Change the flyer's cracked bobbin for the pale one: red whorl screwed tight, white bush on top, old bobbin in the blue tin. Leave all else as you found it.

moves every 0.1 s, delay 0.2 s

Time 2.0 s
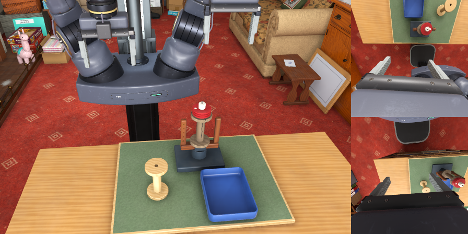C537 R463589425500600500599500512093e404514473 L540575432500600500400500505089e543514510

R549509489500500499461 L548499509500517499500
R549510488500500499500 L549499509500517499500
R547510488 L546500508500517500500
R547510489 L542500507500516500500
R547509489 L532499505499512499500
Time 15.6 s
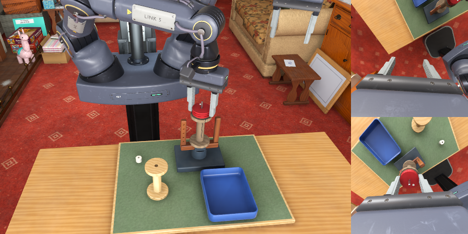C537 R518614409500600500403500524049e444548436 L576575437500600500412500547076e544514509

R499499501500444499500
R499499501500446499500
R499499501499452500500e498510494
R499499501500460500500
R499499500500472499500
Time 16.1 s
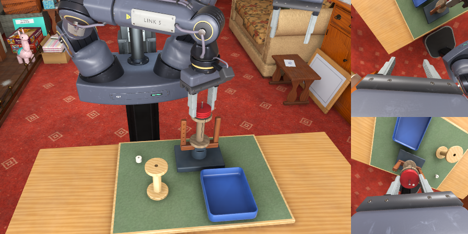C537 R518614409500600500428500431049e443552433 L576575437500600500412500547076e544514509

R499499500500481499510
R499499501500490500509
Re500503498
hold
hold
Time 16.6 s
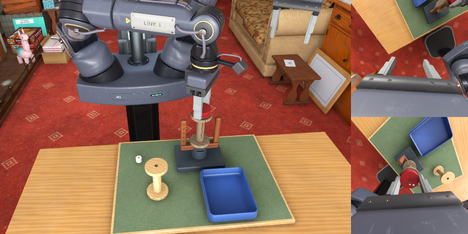C537 R518614409500600500460500408049e443554432 L576575437500600500412500547076e544514509

hold
hold
hold
R499499501499512500500
R499499501499525500500
R499499501500539499500
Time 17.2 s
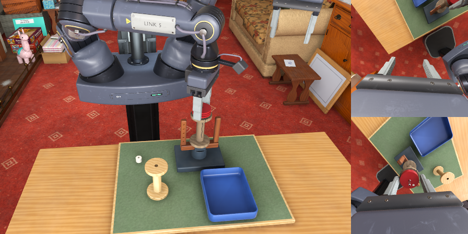C537 R518614409500600500454500411058e443554432 L576575437500600500412500547076e544514509

R499499501500549499500
R499499501500555500500e502495505
R499499501500555500500
R498499500500556500500
R498499501500556500500
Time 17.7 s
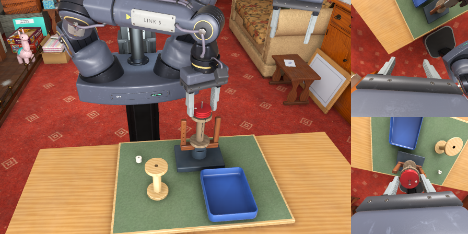C537 R518614409500600500402500479058e443550434 L576575437500600500412500547076e544514509

R499499502500556500500
R499499501500557500500
R499499501500556500500e504495505
R499499501500555500500
R499499501500556500500
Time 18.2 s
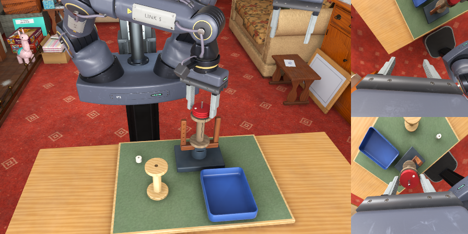C537 R518614409500600500432500573058e445546438 L576575437500600500412500547076e544514509

R499499501500556500500
R499499501500555500500
R499499500500556500500
R499499500500556500500
R499499501500556500500
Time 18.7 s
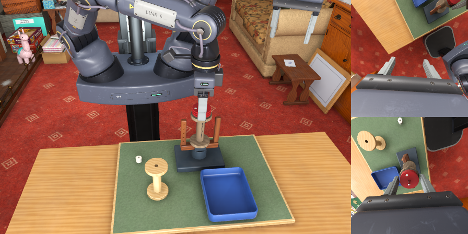C537 R518614409500600500528500596058e448542442 L576575437500600500412500547076e544514509

R498499501500556500500e504496507
R498499501500555500500
R498500501500556500500
R499499501499556500500
R499499501499555500500
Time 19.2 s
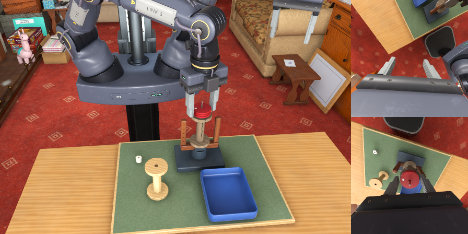C537 R518614409500600500597500525058e451539447 L576575437500600500412500547076e544514509

R499499501500556499500
R499499501500555499500
R499499501500556500500
R499499501500556500500e507499507
R499500501500556500500
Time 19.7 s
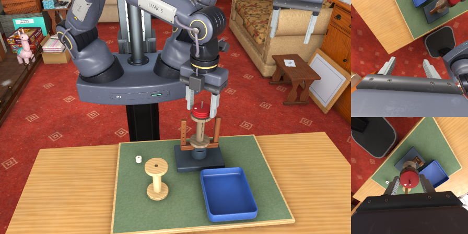C537 R518614409500600500571500430058e455537453 L576575437500600500412500547076e544514509

R499499501500557500500
R499499501500555500500
R499499501500549500500
R499499500500539500500
R499499500500528500500
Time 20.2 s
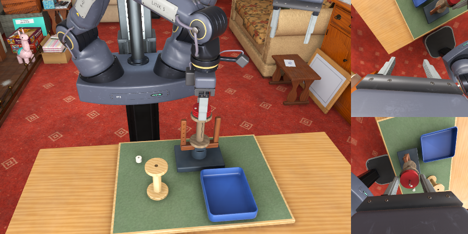C537 R518614409500600500480500402058e459536458 L576575437500600500412500547076e544514509

R498499501499518500500
R498500502499509500500
R499499501
hold
R499499501500500500460
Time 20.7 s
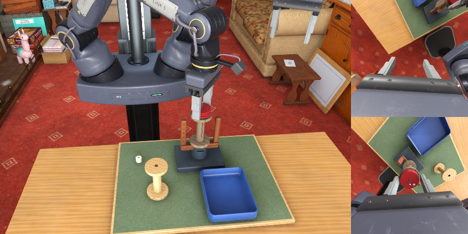C537 R518614409500600500451500413058e460536460 L576575437500600500412500547076e544514509

R498500501500500500460
R498499501500500500460
R499499501500500500460
R499499501500500499490
R499499501500499499490
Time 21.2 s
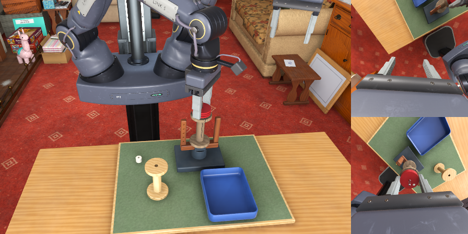C537 R518614409500600500451500413048e461536459 L576575437500600500412500547076e544514509

R499499501500498500490
R499499501500488500500
R499499501500476500500
R499499501500461500500
R499499501500450500500
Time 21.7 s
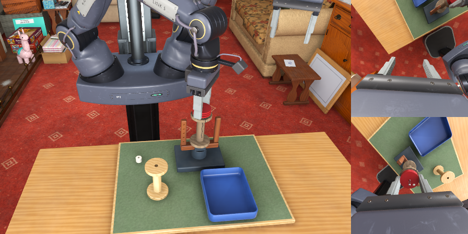C537 R518614409500600500467500405048e460536459 L576575437500600500412500547076e544514509

R499499501500445500500
R499499501500445500500
R499499501500444500500
R498499501500444500500
R498499501500445500500e491505486
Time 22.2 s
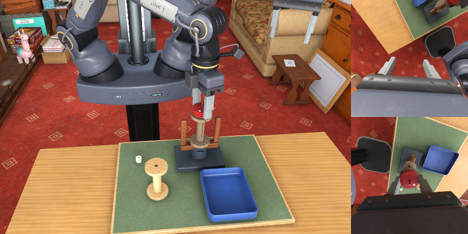C537 R518614409500600499561500420048e456536454 L576575437500600500412500547076e544514509

R499499501500444500500
R499499501500444500500
R499499501500444500500
R499499501500444500500
R499499501500443500500
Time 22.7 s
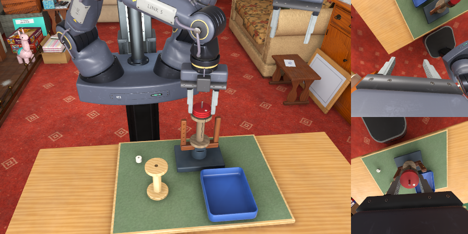C537 R518614409500600500599500510048e451539448 L576575437500600500412500547076e544514509

R499499501500444500500
R499499501500444500500
R498499501500444500500
R498499501500444500500
R499499501500445500500
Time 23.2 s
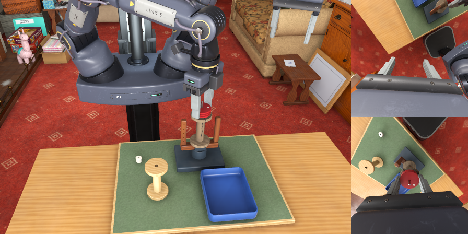C537 R518614409500600500541500591048e448542443 L576575437500600500412500547076e544514509

R499499501500443500500e496510489
R499499501500444500500
R499499501500443500500
R499499501499444500500
R499499501499443500500
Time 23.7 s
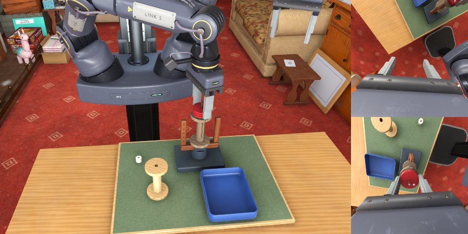C537 R518614409500600500444500583048e446546438 L576575437500600500412500547076e544514509

R499499501500444500500
R499499500500443500500
R499499500500445499500e496510491
R499499501500444499500
R499499501500445499500
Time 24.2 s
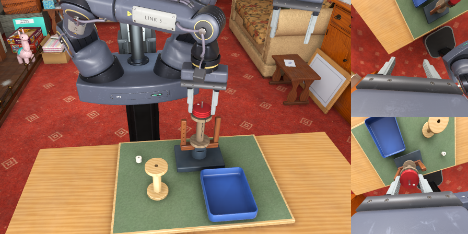C537 R518614409500600500400500493048e444550435 L576575437500600500412500547076e544514509

R499499501500445500500
R499499501500452500500
R499499501500460499500
R499499501500471499500
R499499501500482500510
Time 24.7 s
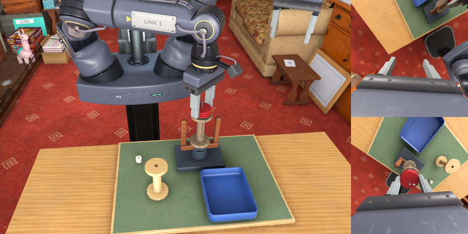C537 R518614409500600500444500417048e443553432 L576575437500600500412500547076e544514509

R499499501500491500500
hold
hold
hold
hold
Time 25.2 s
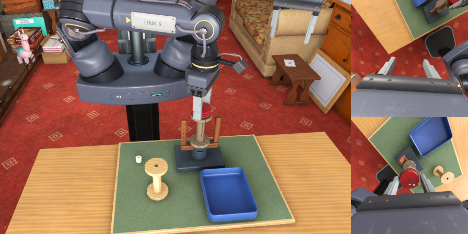C537 R518614409500600500459500409058e443553432 L576575437500600500412500547076e544514509

R499499501500512500500e500502499
R499499501500525500500
R498499501500539500500
R499499501500549500500
R499499501500555500500
R499499501500557500500
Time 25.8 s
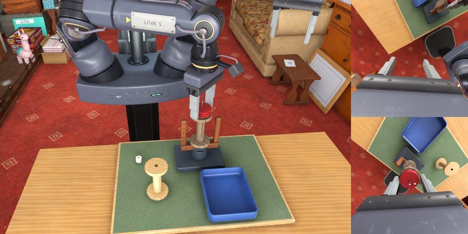C537 R518614409500600500425500434058e443552433 L576575437500600500412500547076e544514509

R499499501500555500500e502495505
R499499501500556500500
R498499501500555500500
R499499501500556500500
R499500501500555500500
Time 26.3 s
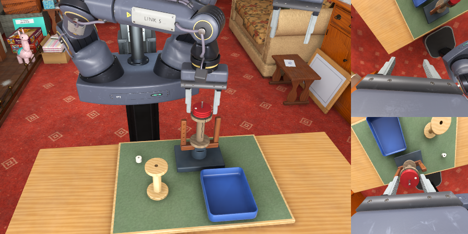C537 R518614409500600500405500531058e444548436 L576575437500600500412500547076e544514509

R499499501500555500500
R498499501500556500500e504495506
R499499501500557500500
R499499500500556500500
R499499501500556500500
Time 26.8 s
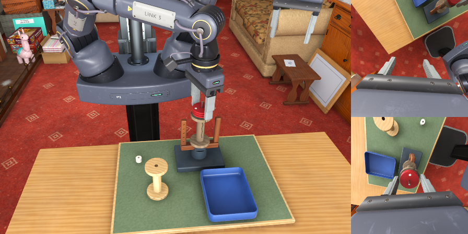C537 R518614409500600500477500597058e446544440 L576575437500600500412500547076e544515509

R498499501500556500500
R499499501500556500500
R499499501500557500500
R499499501500556500500e505496506
R498499501500556500500
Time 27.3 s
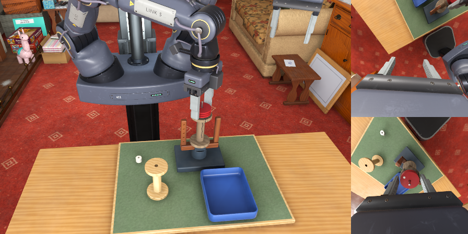C537 R518614409500600500571500570058e450540446 L576575437500600500412500547076e544515509

R499499501500556500500
R499499501500557500500
R499499501500556500500
R499499501500556499500
R499499501500555499500
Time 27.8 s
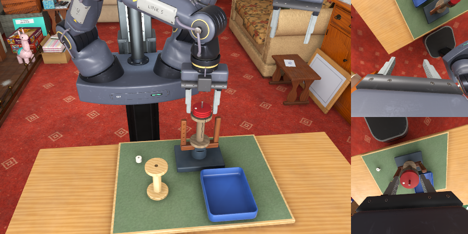C537 R518614409500600500596500474058e453538450 L576575437500600500412500547076e544514509

R498499501500556500500
R499500501500556500500
R499500501500555500500
R499499501500555500500
R499499500500548500500e506501506
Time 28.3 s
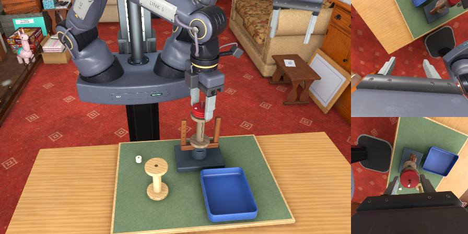C537 R518614409500600500527500404058e457536456 L576575437500600500412500547076e544514509

R499499501500541500500
R498499501500528500500
R499499501500518500500
R499499501500509500500
hold
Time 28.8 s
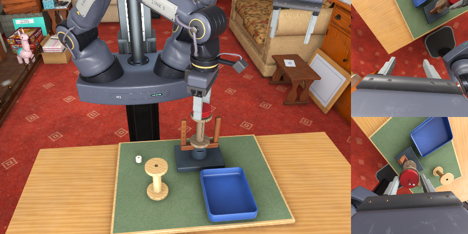C537 R518614409500600500456500410058e460536459 L576575437500600500412500547076e544514509

hold
R499499501500500500460
R499500501500500500460
R499500501499500500460
hold
hold
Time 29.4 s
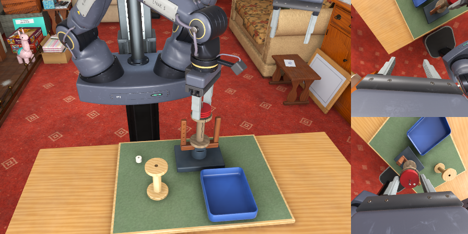C537 R518614409500600500451500413058e460536459 L576575437500600500412500547076e544514509

R498499500500500500460
R498499501500498500490
R499499501500488500490
R499499501500476500490
R499499501500461500500
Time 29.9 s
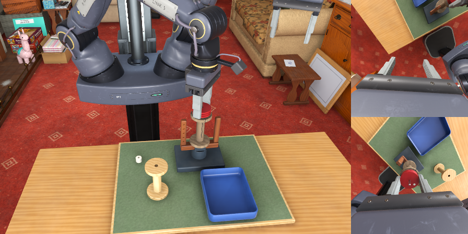C537 R518614409500600500457500410047e460536459 L576575437500600500412500547076e544514509

R499499501500450500500
R499499501500445500500
R499499501500444500500
R498499501500444500500
R499499501500444500500
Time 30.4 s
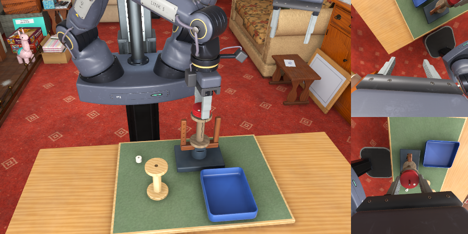C537 R518614409500600500542500409047e456536454 L576575437500600500412500547076e544514509

R499499501500445500500
R499499501500444500500e492506487
R499499501500445500500
R499499500500445500500
R499499501500443500500
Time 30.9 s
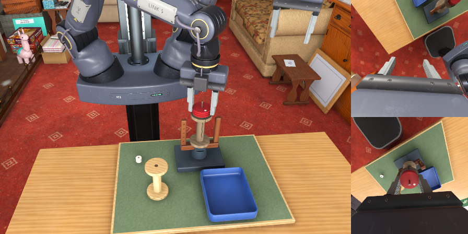C537 R518614409500600500599500490047e452538449 L576575437500600500412500547076e544514509

R499499501500444500500
R499499501500445500500
R499499501500445500500
R499499501500444499500
R499499501500444499500
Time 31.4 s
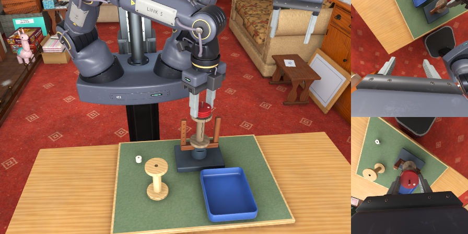C537 R518614409500600500559500580047e449541444 L576575437500600500412500547076e544514509

R499499501500444500500
R499499501500445500500e495509489
R499499501500444500500
R499499501500444499500
R499499501500443500500
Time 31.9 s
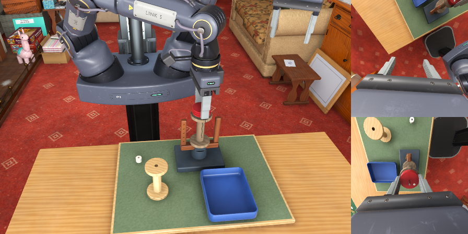C537 R518614409500600500462500593047e446545439 L576575437500600500412500547076e544514509

R499499501500445500500
R499499501500444500500
R498499501500445499500
R498499501500445499500e496509492
R499499501500443500500
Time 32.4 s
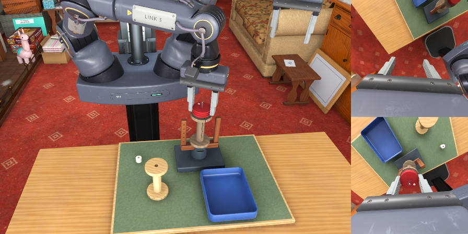C537 R518614409500600500401500515047e444548436 L576575437500600500412500547076e544514509

R499499501500443500500
R499499501500445500500
R499499501500451500500
R499499501500459500500e499509494
R499499501500471500500
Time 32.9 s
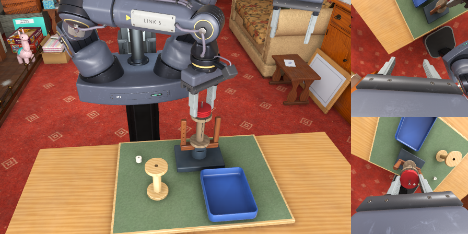C537 R518614409500600500434500425047e443552433 L576575437500600500412500547076e544514509

R498499501500481500500
R498497501500491500500
R499494501
R499493501
R499494501
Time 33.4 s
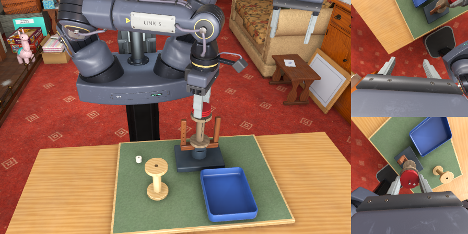C537 R518613409500600500460500408047e443554432 L576575437500600500412500547076e544514509

R499496501
hold
hold
R499488501e500504498
R498478501500501500500e500505498 L497500500
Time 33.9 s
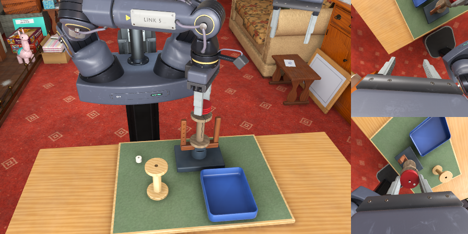C537 R518611409500600500460500408047e443553432 L576575437500600500412500547076e544514509

R494474500500504500500 L491503496500501500500
R489475499500507500500 L482508491500502500500
R475482497500510500500 L472513486500502500500
R460492495500513500500 L465517481500502500500
R450498494500515500500 L462519479500503500500
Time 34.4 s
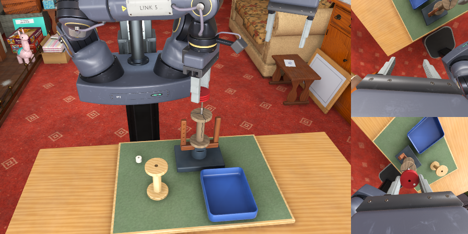C537 R513600409500600500451500413047e438550432 L569579434500600500413500549076e544514508

R446499493500515500500 L461520478499503500500
R444499493500516500500e448490501 L461520478499503500500
R444499493500516500500 L461520479500503500500
R444499493501516500500 L461520478500503500500
R444499493501515500500 L460520478499503500500
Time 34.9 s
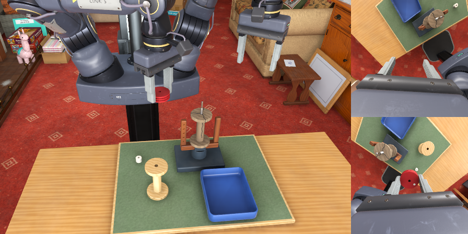C537 R485600405500600499428500430047e411544432 L549590422500600501415500553076e543515498

R444499493500516500500 L460520479499503500500
R445499493500516501500 L460519482500503500500
R445499493500516501500 L459517486500503500500
R445500493500515500500e465494521 L461514490
R447499494500515500500e468495521 L470509494499502501500
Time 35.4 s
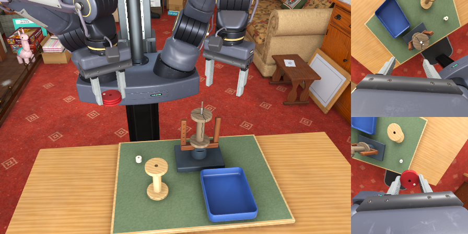C537 R455600401500600500411500454047e389537443 L527601411501600501418500558076e539518485

R450499494500514500500 L479505497
R461499495500511500500 L490502499
R474500497500508501500 L497501501500500500500
R487500499500504501500 L501500501
R496499500
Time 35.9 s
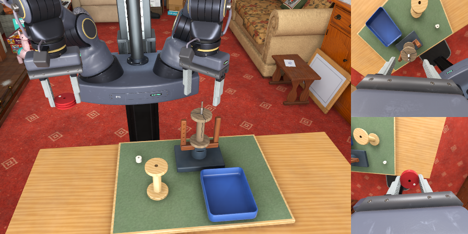C537 R432600398500600500403500476047e376535453 L517604409500600500419500559076e537518481

hold
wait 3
R501499502 L501499501
hold
R501499501
hold
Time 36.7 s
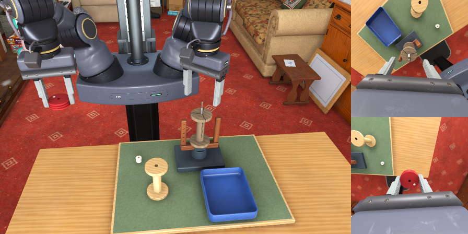C537 R431600398500600500403500476047e376534454 L518604409500600500419500559076e537518481

hold
hold
L501508502
L501516502
L501521501
L500522501
